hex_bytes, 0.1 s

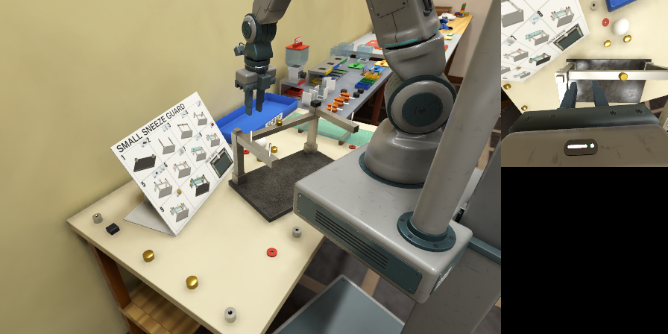R 2 367 847, -7 99 7, 77 1 64, 28. Base. Camera 630, -1 56 83, 100 2 0

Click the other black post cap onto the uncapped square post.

8206D08038058137F1BDD800800800
